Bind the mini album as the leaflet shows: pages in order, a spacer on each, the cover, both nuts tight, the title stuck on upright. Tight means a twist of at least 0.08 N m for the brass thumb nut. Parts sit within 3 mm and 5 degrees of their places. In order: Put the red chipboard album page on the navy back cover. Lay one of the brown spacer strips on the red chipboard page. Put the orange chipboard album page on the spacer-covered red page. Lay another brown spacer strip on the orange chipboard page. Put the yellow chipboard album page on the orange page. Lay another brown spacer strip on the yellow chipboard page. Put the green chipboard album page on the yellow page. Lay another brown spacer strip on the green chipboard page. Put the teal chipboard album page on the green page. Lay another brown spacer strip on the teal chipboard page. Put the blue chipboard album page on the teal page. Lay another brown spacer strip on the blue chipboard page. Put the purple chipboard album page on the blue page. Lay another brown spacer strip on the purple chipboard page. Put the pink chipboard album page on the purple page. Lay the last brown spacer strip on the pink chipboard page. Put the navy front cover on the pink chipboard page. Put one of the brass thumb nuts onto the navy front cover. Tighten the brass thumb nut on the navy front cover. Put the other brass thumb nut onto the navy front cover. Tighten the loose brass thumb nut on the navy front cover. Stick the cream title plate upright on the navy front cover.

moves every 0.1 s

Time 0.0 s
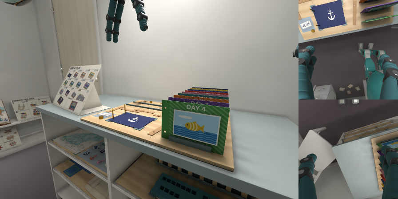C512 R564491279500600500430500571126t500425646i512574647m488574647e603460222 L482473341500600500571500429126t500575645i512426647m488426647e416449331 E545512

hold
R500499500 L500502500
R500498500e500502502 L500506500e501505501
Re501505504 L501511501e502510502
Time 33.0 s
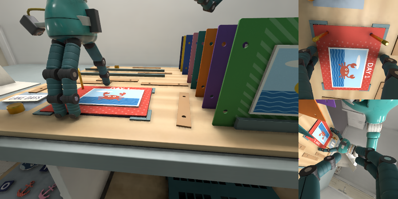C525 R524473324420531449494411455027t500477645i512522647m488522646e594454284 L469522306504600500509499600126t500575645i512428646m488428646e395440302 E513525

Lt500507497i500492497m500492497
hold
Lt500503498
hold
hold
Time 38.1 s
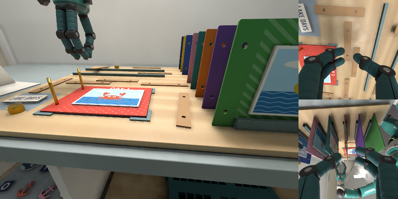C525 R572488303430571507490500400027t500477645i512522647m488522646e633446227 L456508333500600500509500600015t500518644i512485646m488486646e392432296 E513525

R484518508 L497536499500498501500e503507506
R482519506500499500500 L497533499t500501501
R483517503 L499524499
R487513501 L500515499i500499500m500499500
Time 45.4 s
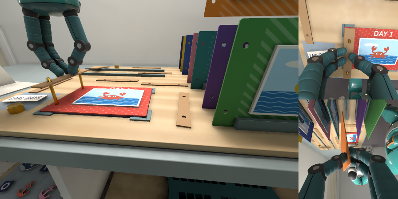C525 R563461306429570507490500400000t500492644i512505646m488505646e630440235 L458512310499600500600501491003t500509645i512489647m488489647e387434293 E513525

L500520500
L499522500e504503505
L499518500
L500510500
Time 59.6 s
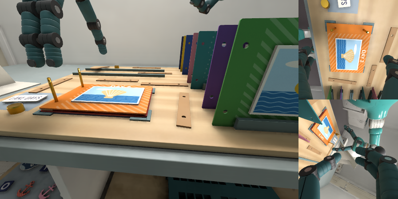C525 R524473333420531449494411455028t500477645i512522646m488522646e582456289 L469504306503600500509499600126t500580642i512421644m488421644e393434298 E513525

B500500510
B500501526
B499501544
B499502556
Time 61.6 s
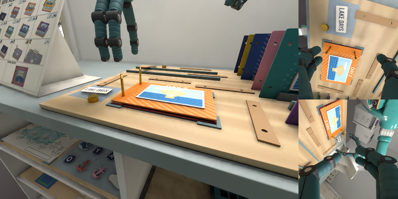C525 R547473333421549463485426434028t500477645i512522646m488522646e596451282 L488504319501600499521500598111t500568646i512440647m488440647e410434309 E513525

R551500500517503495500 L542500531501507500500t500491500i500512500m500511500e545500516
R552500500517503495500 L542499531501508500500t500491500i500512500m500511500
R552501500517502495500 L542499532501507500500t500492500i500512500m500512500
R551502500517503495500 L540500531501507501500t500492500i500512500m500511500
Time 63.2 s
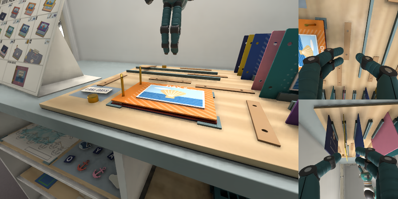C525 R622486334434571525465500406028t500477645i512522646m488522646e623452255 L515504339500600500536500593022t500523646i512484646m488484647e442438317 E513525

Lt500496499i500502499m500502499
Lt500494498i500503499m500503499
R499501501 L500501500t500498500i500499500m500499500
R496504503500501500500 L499508500
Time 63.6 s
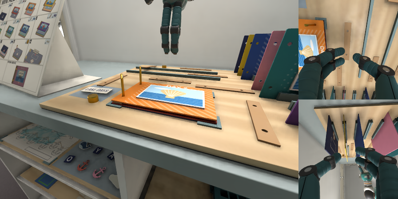C525 R622487335434571525464500407028t500477645i512522646m488522646e623452256 L515504339500600500536500593016t500518645i512485646m488485646e442438317 E513525

R492508505 L499518499500501500500
R488513508 L498529498
R485518510 L498536498
R483519509 L498534499
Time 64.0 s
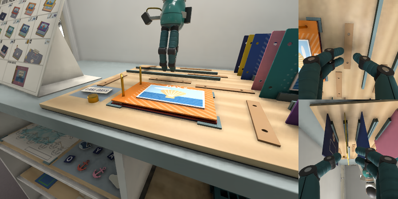C525 R616493338434571525464500407028t500477645i512522646m488522646e624454256 L514517338500600500537500593018t500518646i512483646m488484646e442444318 E513525

R484517507 L499526499
R488512505 L500515500
R492509503 L500507500
L500502500
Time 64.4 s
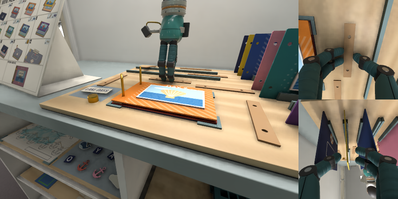C525 R612498340434571525464500407028t500477645i512522646m488522646e624456256 L514523338500600500536500593018t500518645i512483646m488484646e442448319 E513525

L500501500
R500500500
hold
Rt500503500i500496500m500497500 Lt500496500i500503500m500504500
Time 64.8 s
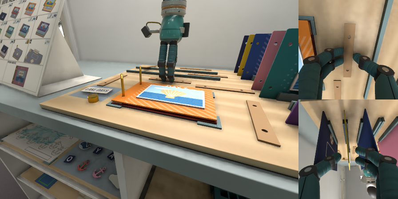C525 R611498340434571526464500407027t500477645i512522646m488522646e624456255 L514523338500600500536500593017t500518645i512483646m488484646e442448319 E513525

Rt500504500i500495500m500496500 Lt500495500i500504500
Rt500504500 Lm500505500
Rt500504500i500495500m500496500 Lt500494499i500504500m500505500
Rt500504500i500495500m500496500 Lt500494499i500504500m500505500
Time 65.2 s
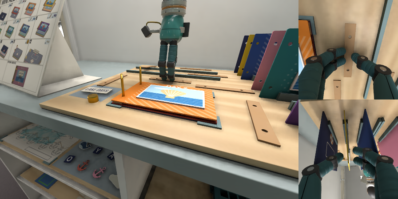C525 R611498340434571526464500407017t500482645i512516647m488517646e624456255 L514523338500600500536500593008t500514646i512488646m488488647e442448319 E513525

Rt500504500i500495500m500496500 Lt500499500i500504500m500505500
Rt500504500i500495500m500496500 Lt500501500i500504500m500506500
Rt500504500i500495500m500496500 Li500505500m500506499
Rt500504500i500495500m500496500 Li500505500m500506499
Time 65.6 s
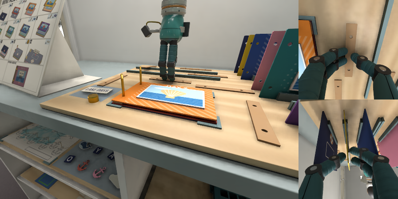C525 R612498340434571526464500407007t500487645i512510647m488512646e624456256 L514522338500600500537500593006t500514645i512491647m488491647e442447319 E513525

Rt500504500i500495500m500496500 Li500503500m500503499
Rt500504500i500495500m500496500 Lt500496499i500502499m500504498
Rt500499500i500500499m500496500 Lt500493498i500504498m500505498
Ri500500499m500496500 Lt500494498
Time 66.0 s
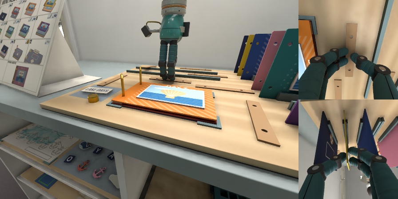C525 R612498340434571526464500407003t500488646i512509647m488508646e624456256 L514522338500600500536500593003t500513645i512492647m488493647e442447319 E513525

Rm500496500
Rt500510496i500491497m500495497
Rt500520490i500484493m500488493
R500499501t500527485i500479489m500483490
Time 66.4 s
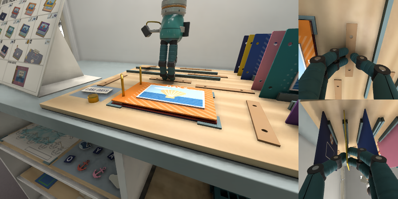C525 R612498340434571526464500407000t500491644i512507646m488505645e624456256 L514522338500600500536500593003t500513645i512492647m488493647e442447319 E513525

R500495501t500525486 L500500501
R501489500t500524486i500479489 L500496501e501495499
R501477500 L500484501e499487497
R501465500 L500471500e498483496
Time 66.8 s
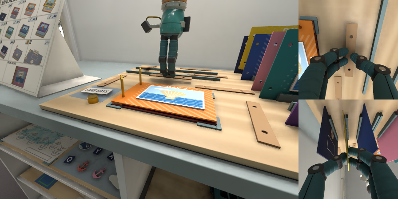C525 R612491340434571526464500407000t500492644i512507646m488505645e623454256 L514518338500600500536500593003t500513645i512492647m488493647e442445318 E513525

R500457500 L499462499500501500500
R500453500 L498459498500503500500
R500452500 L495471496500509500500
R499454500 L492487494500514500500
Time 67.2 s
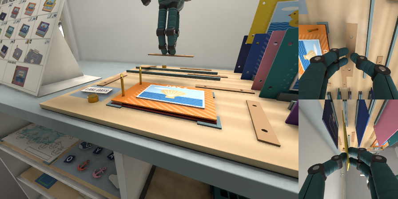C525 R612470340434571526464500407000t500492644i512507646m488505645e620446259 L512504337500600500545500589003t500513645i512493647m488493647e440438317 E513525

R499463500 L490496493500517500500
R499475501 L489499492500519500500
R500488500 L489500492500519501500
L489500492499518501500
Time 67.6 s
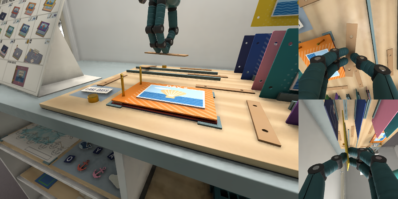C525 R612461340434571525464500407000t500492644i512507646m488505645e616441263 L507503334500600500568500574003t500513645i512493647m488493647e434438316 E513525

R501500500 L489500492499518500500
L488500493500518500500
L488500493500519500500
L489500492500519500500
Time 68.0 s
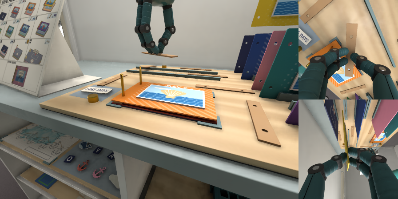C525 R612461340434571525464500407000t500492644i512507646m488505645e615441263 L502503330500600500586500552003t500513645i512493647m488493647e429438316 E513525

L489500492500518500500
L489500492500518500500e488498497
L489500492500519500500
L489499492500519500500
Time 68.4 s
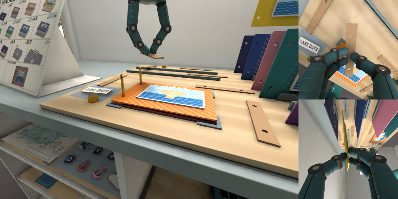C525 R612461340434571525464500407000t500492644i512507646m488505645e615441263 L497503327500600500597500526003t500513645i512493647m488493647e423438315 E513525

Ri500478488 L488500492499518500500
L489500492499518500500
L489500492500518500500
L489500492500519500500
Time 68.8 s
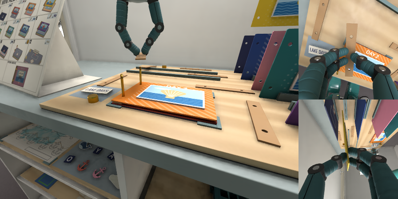C525 R612461340434571525464500407000t500492644i512507646m488505645e615441263 L492503323500600500600500499003t500513645i512493647m488493647e418439313 E513525

L489500492500519500500
L489500492500518500500
L489500493500517501500e488497495
L490501494500516501500
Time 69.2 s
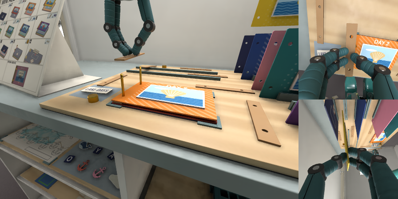C525 R612461340434571525464500407000t500492644i512507646m488505645e615441263 L488503320500600500596500472003t500513645i512493647m488493647e413439312 E513525

L493503495500511500500
L496506497500506500500
L499507499
L500505500
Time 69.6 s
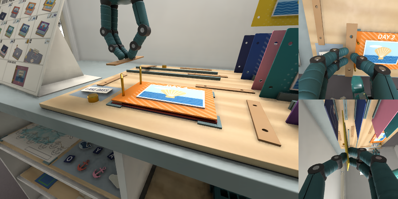C525 R612461340434571525464500407000t500492644i512507646m488505645e615441263 L486505319500600500593500464003t500513645i512493647m488493647e411440311 E513525

Rt500523487m500484492 L500503500
hold
hold
hold
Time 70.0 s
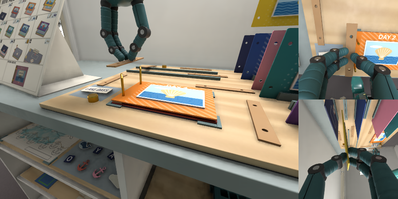C525 R612461340434571525464500407000t500492644i512507646m488505645e615441263 L486506319500600500593500464003t500513645i512493647m488493647e411440311 E513525

L503501493
L506502487499501500500
L507502486
L505503488
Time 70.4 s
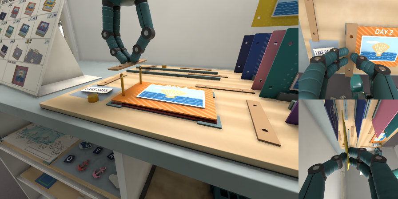C525 R612461340434571525464500407000t500492644i512507646m488505645e615441263 L488507314500600499593500463003t500513645i512493647m488493647e413440312 E513525

L503503493
L501503498
L500505500
L500506500
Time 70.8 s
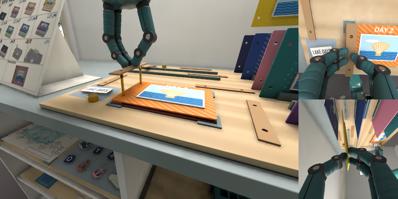C525 R612461340434571525464500407000t500492644i512507646m488505645e615441263 L489508313500600499593500463003t500513645i512493647m488493647e414441312 E513525

Ri500477487 L500508500
L500508500
L500506500
hold
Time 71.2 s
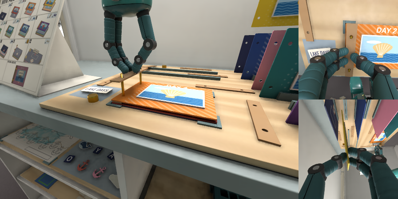C525 R612461340434571525464500407000t500492644i512507646m488505645e615441263 L489511313500600499593500463003t500513645i512493647m488493647e414443313 E513525

hold
hold
L500509500
L500518500
L500519500
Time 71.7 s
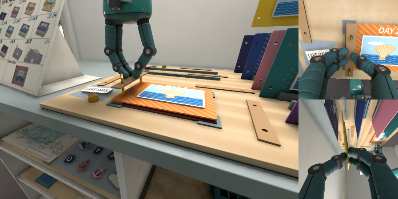C525 R612461340434571525464500407000t500492644i512507646m488505645e615441263 L489515313500600499593500463003t500513645i512493647m488493647e414445314 E513525

L500515500
L500509500
hold
hold
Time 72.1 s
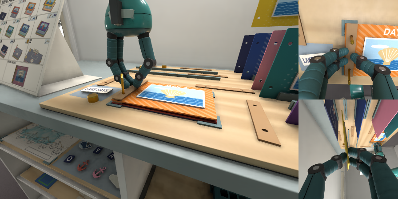C525 R612461340434571525464500407000t500492644i512507646m488505645e615441263 L489519313500600499593500463003t500513645i512493647m488493647e415447314 E513525

hold
R493501498497500501500 Lt500501501i500497501m500498501
R484502495493500503500 L500498500t500527507i500471506m500471506
R476503491488501505500e503498496 L500492500t500558501i500443502m500438500e501491500
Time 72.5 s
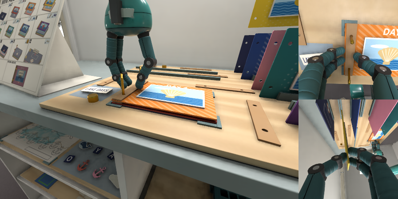C525 R607462338432570520464492407000t500492644i512507646m488505645e616441262 L489519313500600499593500463033t500527651i512477651m488477652e414447314 E513525

R470504489484501507500 L500483500t500561494i500442497m500436494e500488497
R466505488483501508500 L502467499t500551489i500458493m500456491e500483495
R466506488482501508500 L501454500500499500500t500522492i500474492m500477492
R467505488482501507500 L501448500499495499500t500506498
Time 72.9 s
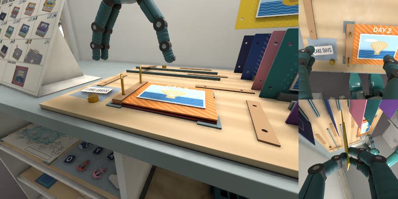C525 R592464333424565504465464413000t500492644i512507646m488505645e617442261 L489503313500600499594500465126t500581642i512423645m488422644e414440312 E513525

R466505488483500507500 L502447499499491499500t500501500
R466505488483500508500 L503447498499489498500t500501499
R466505488483501508500 L504447498499487498500t500501499i500499499e500478491
R466506488483501508500 L504449498498486498500e502476490
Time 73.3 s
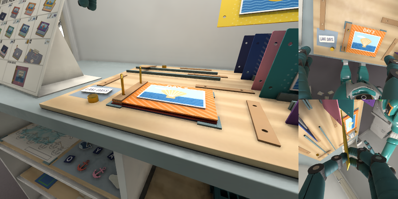C525 R577466327418556489470440426000t500492644i512507646m488505645e618444261 L490480312503600498598496482126t500582641i512419643m488419643e413431308 E513525

R466506488483501508500 L504454498498485498500
R466508488482501508500 L504470499498484497500
R466510489482501508500 L503486499499483497500
R466511489483501508500 L502495499499482497500
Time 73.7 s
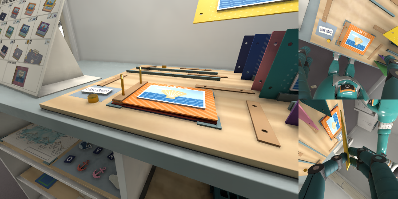C525 R562469322412541477477419445000t500492644i512507646m488505645e618448261 L492469312508600498599492507126t500582641i512419643m488419643e413425305 E513525

R466511488483501508500 L502499498498482497500
R466512487483501508500 L502500498498482496500
R466512487483501507500e500508503 L502500499499482496500
R466511487483501507500 L503500499499481497500
